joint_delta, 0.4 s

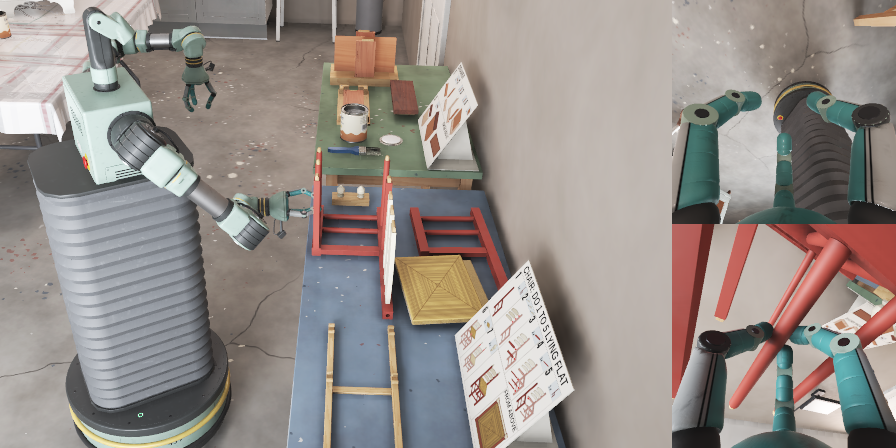R joints 42 19 -91 90 1 -129 62, 570 -157 117, 90 -43 3, 43 90 1, 17, tips 0 -21 146, 12 8 144, -12 8 144. L joints 90 77 -86 110 -127 116 -35, 402 441 253, -1 0 -100, 87 -50 0, 53, tips 0 34 147, 30 -17 146, -30 -17 146. Torso joints 365. Base. Camera -274 -1742 1244, 42 72 -56, 87 -49 2

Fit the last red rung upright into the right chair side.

R499500499496500503501504t500497500i502501500m498501500 L500499500499500500500501t500500500i500500500m500500500 B500500500
